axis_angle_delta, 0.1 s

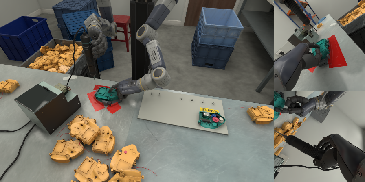R 536 -100 245, 98 -18 -7, 18 98 0, 38, tips 14 21 124, 22 74 126, 4 73 125, -12 73 121, -27 76 109. L 552 25 19, 7 -36 -93, -17 91 -37, 0, tips 32 -78 95, 29 -110 121, 5 -40 64, -10 -37 59, -22 -37 54. Base. Camera 1067 217 611, -69 -15 -71, -22 98 0

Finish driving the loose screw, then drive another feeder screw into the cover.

right position: -1.6 2.4 -1.7; rotation: 0.09 0.82 0.57 0.2; gripper: 2.2; thumb: -0.2 1.0 -0.2; index: 0.0 -0.5 -0.1; middle: 0.0 -0.4 -0.1; ring: 0.0 -0.1 0.0; little: 0.0 0.0 0.0
left position: -0.1 0.1 -0.7; rotation: 0.99 0.10 -0.07 1.7; thumb: 0.1 0.0 0.0; index: -0.1 1.2 0.4; middle: 0.0 0.0 0.0; ring: 0.0 0.0 0.0; little: 0.0 0.0 0.0
base: 0.0 0.0 0.0
